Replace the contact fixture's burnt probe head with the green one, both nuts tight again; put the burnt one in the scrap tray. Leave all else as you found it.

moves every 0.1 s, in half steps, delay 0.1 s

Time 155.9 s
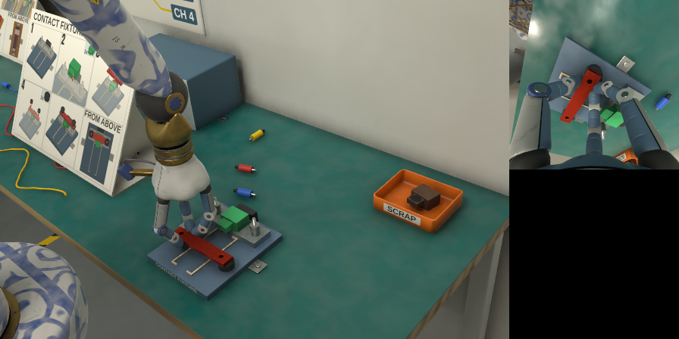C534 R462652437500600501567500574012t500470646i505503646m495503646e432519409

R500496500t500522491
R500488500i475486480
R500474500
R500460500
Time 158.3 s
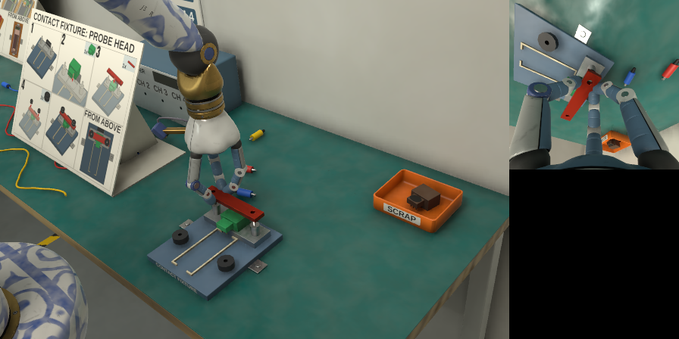C534 R476644453504600495568501573011t500471646i505503646m495503646e431524417

R500514500
R500510500
R500506500
R500504500
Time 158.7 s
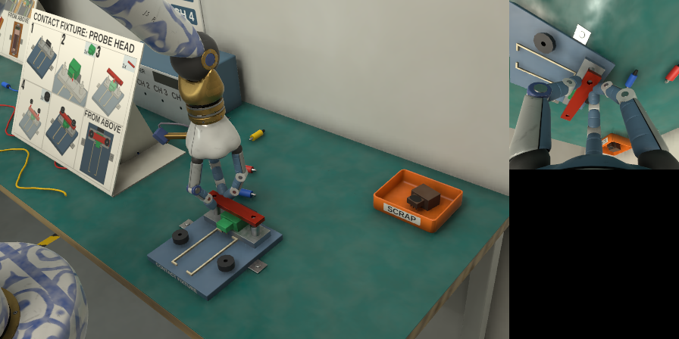C534 R476647453504600495569501573011t500471646i505503646m495503646e432525418

hold
hold
R500500498
hold
hold
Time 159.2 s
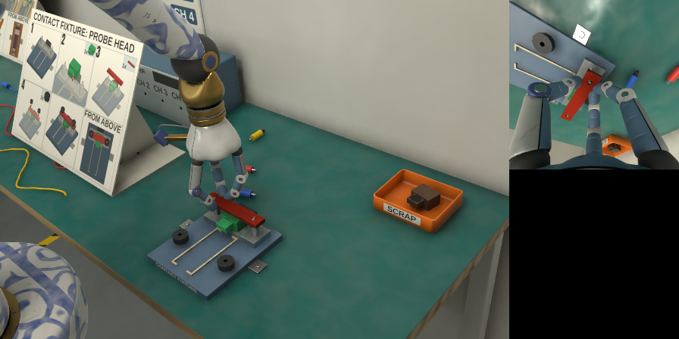C534 R476647452504600495569501573011t500471646i505503646m495503646e432526418

hold
R500502500
R500504500
R500506500
R500508500
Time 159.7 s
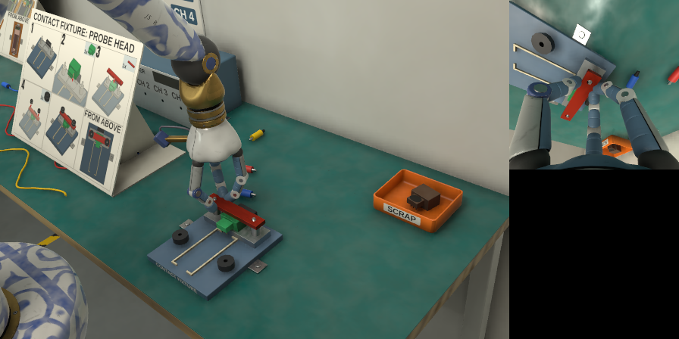C534 R476648452504600495569501573011t500471646i505503646m495503646e432526418

R500508500
hold
R500504500
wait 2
Rt500488500i506503500m494503500
Rt500487500
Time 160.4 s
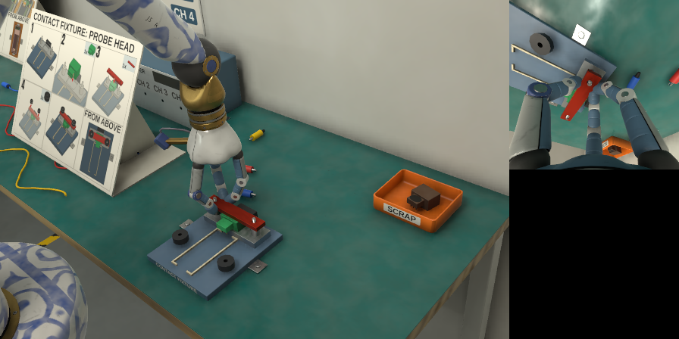C534 R476649453504600495569501573013t500470646i505503646m494503646e433527418

R500504500t500487500
Ri506504500m494504500
Rt500501500i506504500m494504500
Rt500504500i507504500m494503499
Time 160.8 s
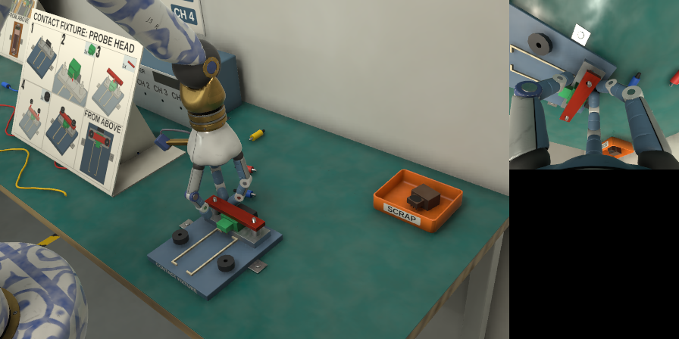C534 R476649453504600495569501573031t500458646i513507645m488507645e433527419

Ri508505501m494504499
Ri507504501m492505501
Rm494504502
Rt500500501m496502502
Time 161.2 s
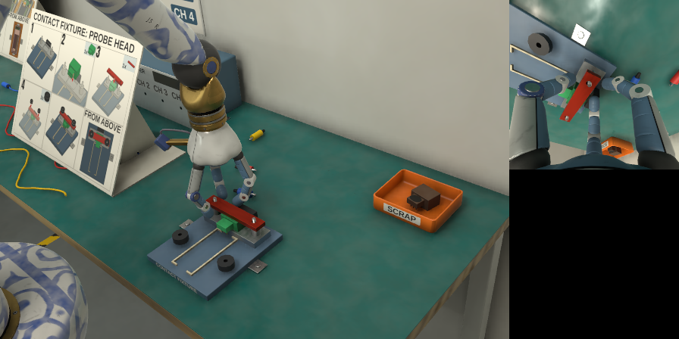C534 R476649453504600495569501573041t500461646i521512646m480512646e433527419

hold
hold
R500486500t500504500i509505500m491505500
R498472498500494500500
R488468490500468502500i507504500m493504500
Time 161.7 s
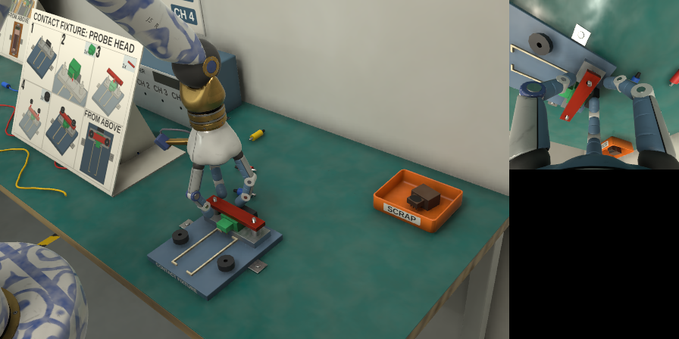C534 R476647453505600495568501573047t500463647i525514646m475515647e432525417

R477472482499438506500
R466482474499414508500t500501500
R463494469499402508500
R461500469501396506500
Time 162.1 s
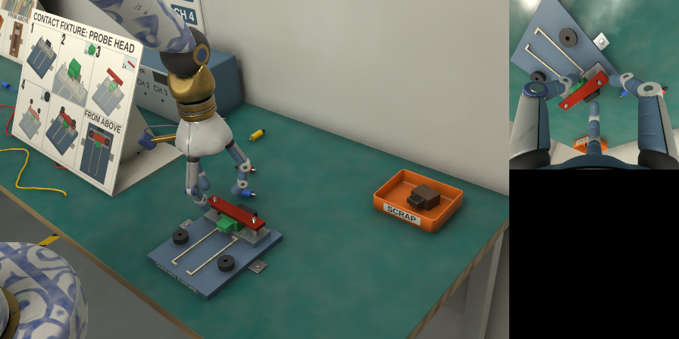C534 R470643448503600496525503597053t500465647i530517646m471517647e432519409

R459502468501394506500
R461506469501398506500
R463510471501402504500
R468516474501416504500
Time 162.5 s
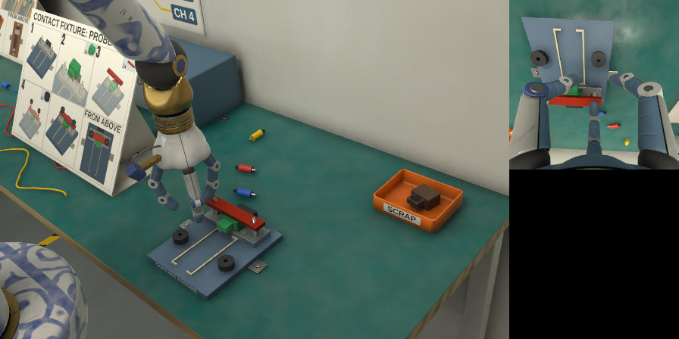C534 R462644442501600499450502587052t500466647i530517646m470517647e434516401

R475518479501434504500
R486520487502458502500
R493518495502480500500
R496510497500492500500
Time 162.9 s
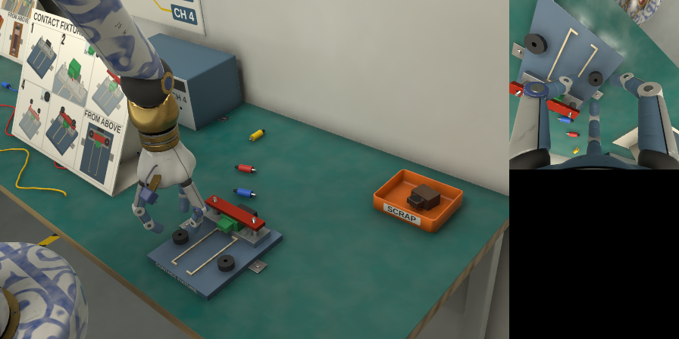C534 R457648438500600500419500558052t500466647i530517646m470517647e437517399

R498504500
hold
R500500500
hold
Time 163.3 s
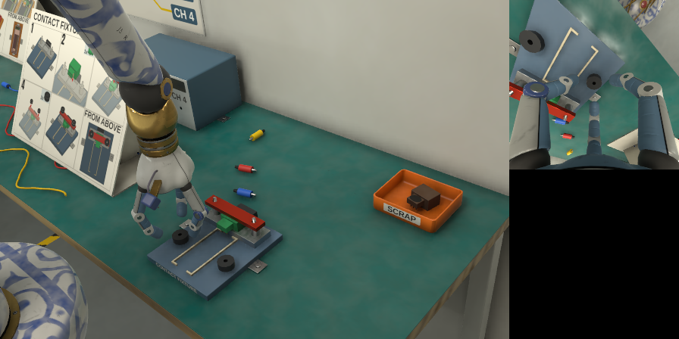C534 R457649438500600500418500557052t500466647i530517646m470517647e437517400

hold
R500506500t500505500i496498500m505497500
R500514500
R500520498t500505500i496498500
R500524498t500503499i496498499m504497499
R498520500t500510497i488493496m512493495
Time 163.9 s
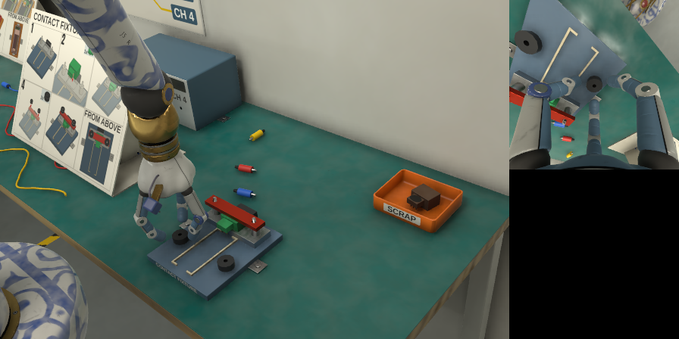C534 R457652438500600500418500557043t500471647i526515646m475515647e439519402

R500512500t500501500i499499500m499500500
R500506500t500498501i502501501m497502501
hold
hold
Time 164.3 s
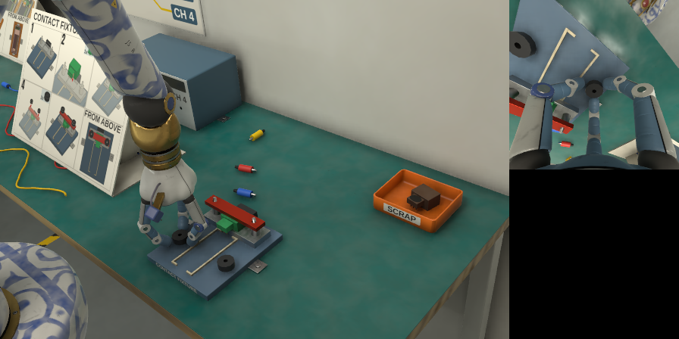C534 R457655438500600500418500557037t500474646i523513646m477513646e440520404

Rt500497501
Rt500497501
hold
Rt500501501i498499500m502499500
Rt500504500i496498500m504498500
hold
Rt500505500i496498500m504498500
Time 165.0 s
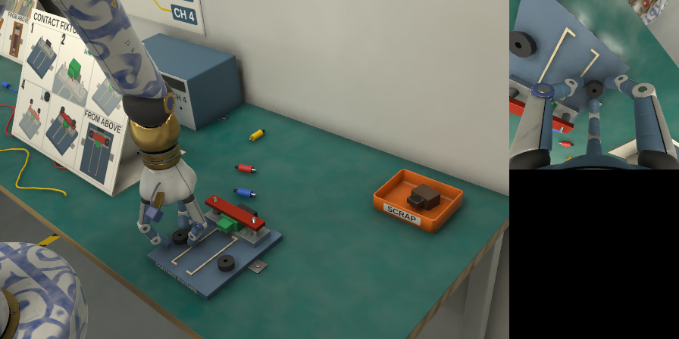C534 R457654438500600500418500557034t500476646i522513646m478513646e440520404

Rt500504500i496498500m504498500
Rt500504500i496498500m504498500
Rt500505500i496498500m504497500
Rt500502500i501500500m504497500
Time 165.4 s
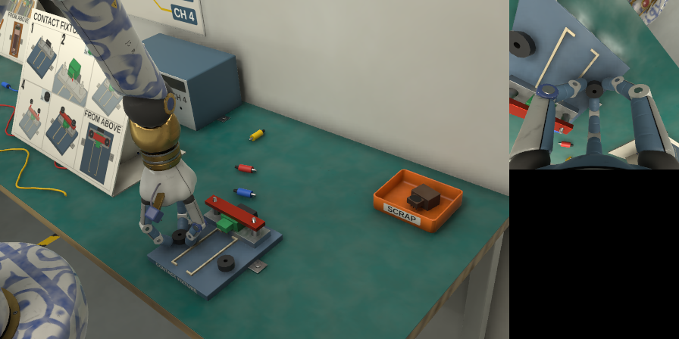C534 R457655438500600500418500557026t500480647i518511647m482511647e440520404

Rt500502499i497498498m503498498
Rt500506496i491494495m509495495
Rt500510495i486492493m512493493
Rt500508497i489494496m509495496
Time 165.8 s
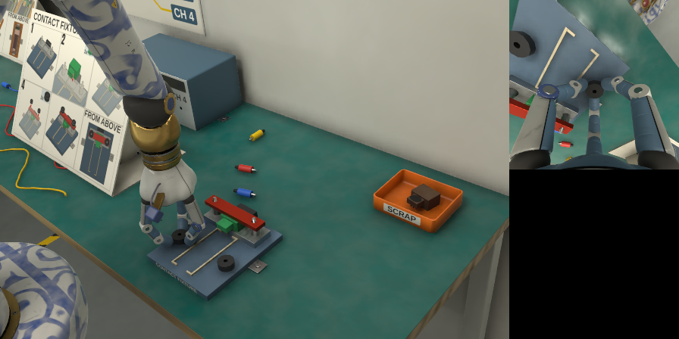C534 R457655438500600500418500557023t500481646i518510646m484510646e440520404

R500498500m509494496
R500488500i489495496
R502476500500496500500t500508497i489494495
R505462505500478500500t500508496m510494495
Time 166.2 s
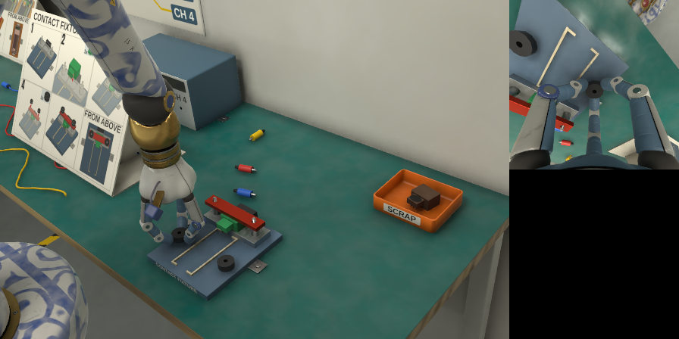C534 R457652438500600500417500556023t500481646i517510646m483510646e439519402

R512452512500456500500i489494494
R523458520500428502500t500509496i488494494
R530468528500404502500t500510496i487493493m512492494
R533476532500394500500i486492493m513492493e529512483
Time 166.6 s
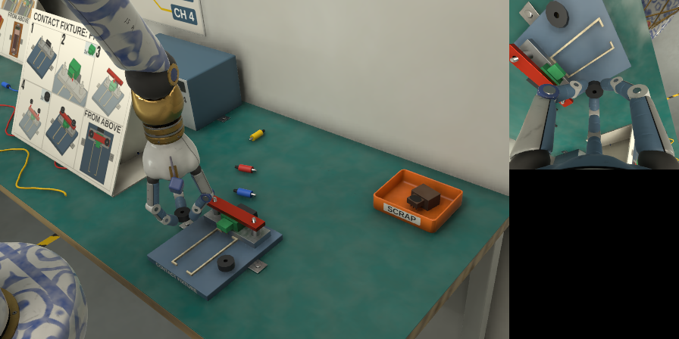C534 R461644442500600499400500509022t500481646i517510646m483510646e442518395

R533478532502392500500e531514487
R531482532502390500500t500511495
R532486528502396500500i486493493
R526494525502412500500
